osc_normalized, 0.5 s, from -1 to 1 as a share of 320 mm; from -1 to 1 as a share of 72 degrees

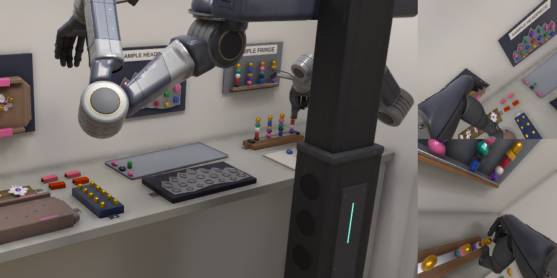R 457 -404 901, 3 -4 -100, 75 -66 5, 13, tips 17 27 106, 17 66 108, 6 43 73, -10 41 63, -21 39 57. L 355 401 1149, 0 0 -100, -100 0 0, 96, tips 15 12 123, 21 -106 124, 4 -106 125, -13 -107 122, -28 -104 102. Base. Camera -941 947 1434, 77 -55 -31, -57 -82 6

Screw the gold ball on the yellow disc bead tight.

[0.008, 0.001, -0.002, 0.002, 0.001, 0.678, 0.86, 0.003, 0.018, 0.000, 0.004, -0.015, 0.000, 0.000, 0.000, 0.003, 0.001, 0.001, 0.004, -0.001, 0.000, 0.006, 0.001, -0.001, 0.000, 0.000, 0.000, 0.000, -1.00, 0.000, 0.000, 0.000, 0.000, 0.000, 0.000, 0.000, 0.000, 0.000, 0.000, 0.000, 0.000, 0.000, 0.000, 0.000, 0.000, 0.000, 0.000]
